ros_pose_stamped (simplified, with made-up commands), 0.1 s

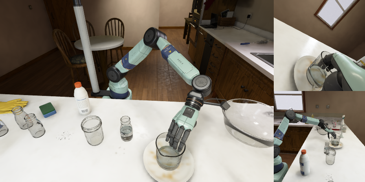R 409 -549 73, -16 -24 -96, -47 -83 29, 68, tips 10 8 124, 21 90 125, 4 91 125, -12 91 122, -28 104 102. Camera 291 -930 554, -12 83 -55, 99 12 -3
pose: {position: {x: 0.4087, y: -0.5495, z: 0.0734}, orientation: {x: 0.957, y: -0.251, z: -0.046, w: 0.140}}
gripper: {position: 0.0679}
thumb: {thumb_x: 0.0102, thumb_y: 0.0079, thumb_z: 0.1240}
index: {index_x: 0.0208, index_y: 0.0905, index_z: 0.1249}
middle: {middle_x: 0.0039, middle_y: 0.0910, middle_z: 0.1251}
ring: {ring_x: -0.0120, ring_y: 0.0909, ring_z: 0.1216}
little: {little_x: -0.0282, little_y: 0.1043, little_z: 0.1023}

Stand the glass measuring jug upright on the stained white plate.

pose: {position: {x: 0.4087, y: -0.5494, z: 0.1094}, orientation: {x: 0.957, y: -0.251, z: -0.047, w: 0.140}}
thumb: {thumb_x: 0.0102, thumb_y: 0.0077, thumb_z: 0.1239}
index: {index_x: 0.0218, index_y: 0.0915, index_z: 0.1259}
middle: {middle_x: 0.0040, middle_y: 0.0911, middle_z: 0.1250}
little: {little_x: -0.0282, little_y: 0.1045, little_z: 0.1023}
